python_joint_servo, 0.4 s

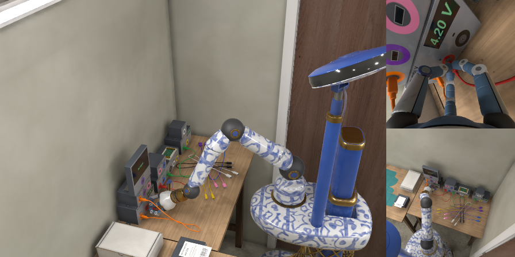R joints -11 45 15 106 51 -36 143, 682 153 876, 81 -7 -58, -58 6 -81, 2, tips 0 -3 144, 10 5 145, -10 5 145. Torso joints 508. Base. Camera 140 1453 2189, 20 -82 -54, -98 -21 -4
arm.servo_j([-0.187, 0.786, 0.255, 1.852, 0.885, -0.635, 2.498])
arm.gripper.move(0.002)
arm.move_thumb(0.000, -0.003, 0.144)
arm.move_index(0.010, 0.005, 0.145)
arm.move_middle(-0.010, 0.005, 0.145)
torso.move(0.508)
base.move(0.000, 0.000, 0.000)

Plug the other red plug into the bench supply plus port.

arm.servo_j([-0.185, 0.796, 0.251, 1.832, 0.885, -0.627, 2.491])
arm.gripper.move(0.003)
arm.move_thumb(0.000, -0.002, 0.143)
arm.move_index(-0.014, -0.001, 0.129)
arm.move_middle(0.013, -0.001, 0.130)
